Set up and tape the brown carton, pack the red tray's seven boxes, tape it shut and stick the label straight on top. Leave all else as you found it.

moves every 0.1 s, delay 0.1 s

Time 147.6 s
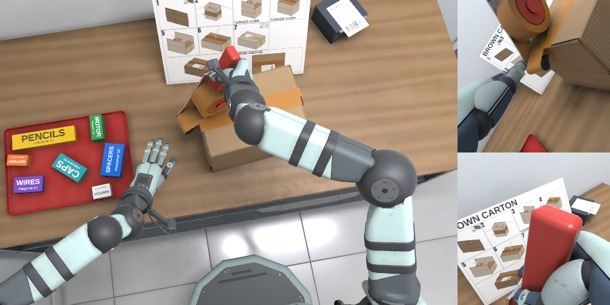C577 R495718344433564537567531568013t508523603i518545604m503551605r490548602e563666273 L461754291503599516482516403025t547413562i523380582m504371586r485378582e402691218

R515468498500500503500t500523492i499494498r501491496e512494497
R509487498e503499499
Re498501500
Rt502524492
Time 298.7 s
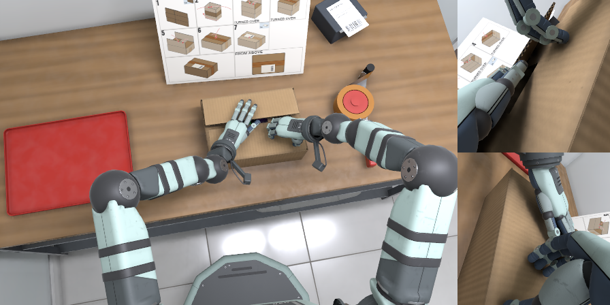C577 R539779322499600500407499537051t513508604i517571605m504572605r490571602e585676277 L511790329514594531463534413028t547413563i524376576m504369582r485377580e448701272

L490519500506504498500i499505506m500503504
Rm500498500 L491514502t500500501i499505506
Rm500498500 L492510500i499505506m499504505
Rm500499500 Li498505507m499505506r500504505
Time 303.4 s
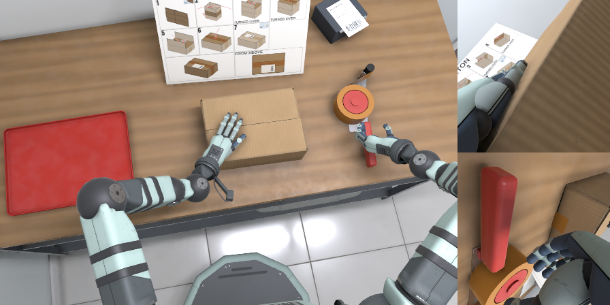C577 R603786332513554583407535492045t512510604i517568605m503568605r490569602e614687270 L502793323519590540463544418025t547413562i522380581m503371585r485379582e441706270

R498523500t501507500i500496500m500498500
R498532499500499500500t500502500i500499500m500499500r500499500 Lr500504505
R499533500t500506500i500496500m500498500 Lr500504504
R499526500t500498500i500501500m500499500 Lt501501501
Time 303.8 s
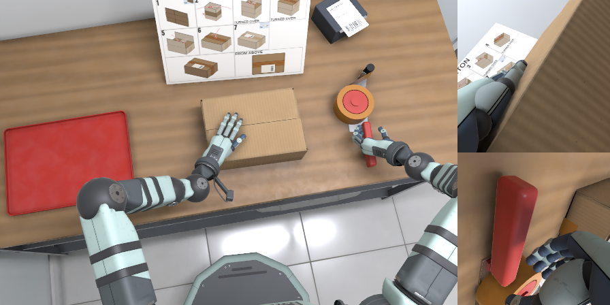C577 R603792332513554584407536491040t513514604i517566605m503567605r490567602e615695272 L502793323519590540463544418025t547413562i522380581m503371585r485379582e441706270

R499517499
R499511499
R499509500t500498500 Lt501501502m500508508r500503504
R499506500
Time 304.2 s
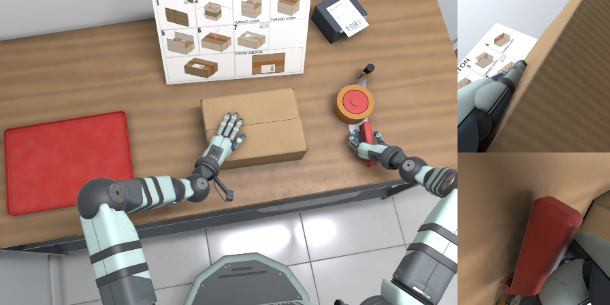C577 R603802332512553584407536491040t513513604i517566605m503566605r490567602e615703274 L502793323519590540463544418025t547413562i522380581m503371585r485379582e441706270

hold
Lr500503503
Ri502504501 Li500507506r500503504
hold
R501502500i502505501 Lr500503503
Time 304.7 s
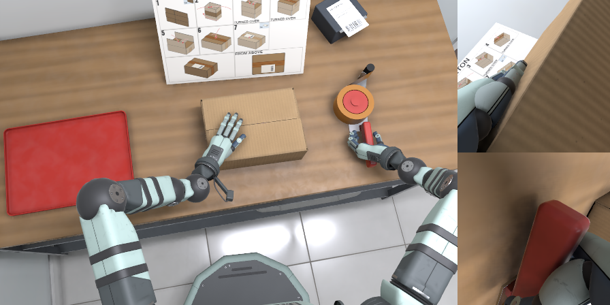C577 R602804332511553584407535490040t513512604i516564605m503566605r490567602e615705274 L502793323519590540463544418025t547413562i523380581m504371585r485378582e441706270

R500501501i503503501 Li500508507m499508508r500504504
R500500501i502497500m500496500r500496500 Li500507507r500503503
Ri501495500m500495500r500495500 Lt500501502
Rm500495500r500495500 Lr500504504
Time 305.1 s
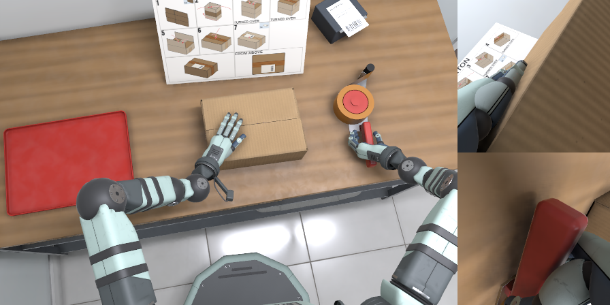C577 R602803332512553584407535490039t513512604i517563605m504564605r490565602e615704274 L502793323519590540463544418025t547413562i523380581m504371585r485378582e441706270

Ri500495500m500495500r500495500
Ri500496500m500495500r500495500 Lt501501501i499507508
Ri500495500m500495500r500495500
Ri500495500m500495500r500495500
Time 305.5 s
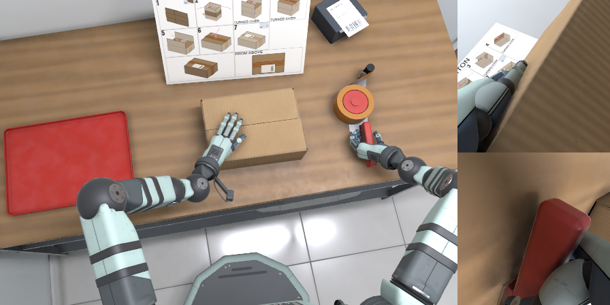C577 R602804332512554584407536491033t513512604i517557605m504558605r490559602e614704274 L502793323519590540463544418025t547413563i522380581m504371585r485378582e441706270

Ri500497500m500495500r500495500 Li499506507
Ri500501500m500495500r500495500
Rm500495500r500495500 Li500505506r499503503
Rt500510499i500494498m500499499r500495500 Li500506506
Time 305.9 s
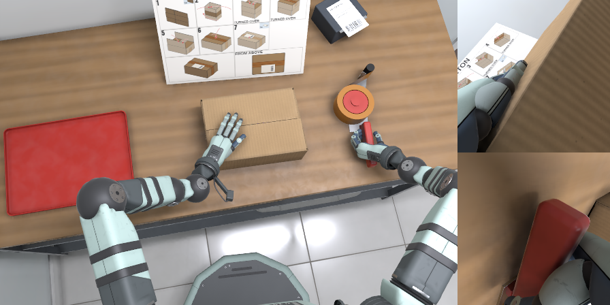C577 R602804332512554584407536490030t513512604i518556606m503553606r490553602e614704274 L502793323519590540463544418025t547413562i522379581m504371585r485378582e441706270

Rt501521496i500488496m500496497 Li500506507
Rt501519496i500489497 Li500506506
Rt501513497i499488496m500494497 Lt500501501r500503504
Rt501514496i499487495m500493497 Lm499508509
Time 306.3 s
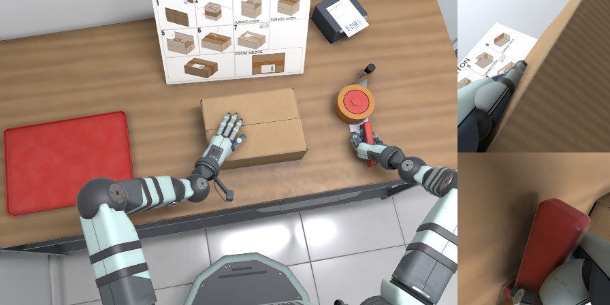C577 R603804332512554584407536490017t513522603i518552605m503552604r490549602e614704274 L502793323519590540463544418025t547413562i522379581m504371585r485378582e441706270

Rt502516495i499486495m500492497 Li500505505
Rt502520494i499485495m501492497 Lt500501502i500506506r500503503
Rt502521493i498485494m501491497 Lt501502502m499510510
Rt502525491i498481493m501487496r500498500 Lt500501502i500507506m499511510
